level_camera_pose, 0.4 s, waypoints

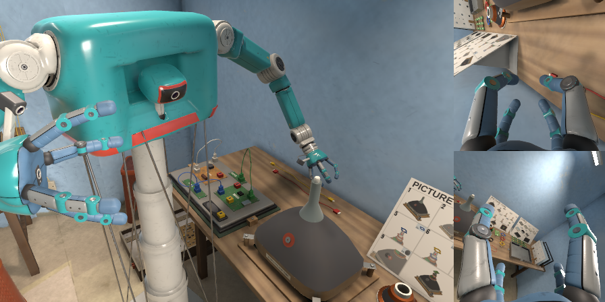R -133 183 304, 96 7 27, 27 -1 -96, 126, tips 0 -73 123, 72 0 123, 0 72 123, -72 0 123. L 396 664 1009, 44 64 -63, -86 50 -9, 47, tips 0 30 123, 31 0 123, 0 -30 123, -30 0 123. Base. Camera 801, 0 47 88, 100 0 0
R467546326596507527527499404126t500500500i500500500m500500500r500500500 L599666502544564437414550491047t500500500i500500500m500500500r500500500 B500500500

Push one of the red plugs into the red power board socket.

L605667504555556438421558482046t500499501i499500500m500501500r501500500
